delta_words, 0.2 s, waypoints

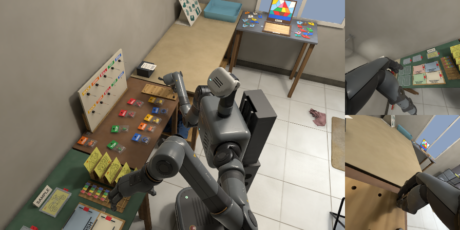R 48 1284 1525, 4 100 6, 60 -7 79, 7, tips 17 34 123, 25 60 125, 6 56 125, -13 52 121. L -109 744 379, 0 100 0, 99 0 15, 96, tips 17 13 122, 29 -106 123, 6 -107 125, -18 -107 121. Base. Camera 2098, 1 71 70, 100 -1 0

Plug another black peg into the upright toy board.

R up 11 tipaway 0 close 7t501508498i500496498m500496498r500500500 L right 0 B500500500
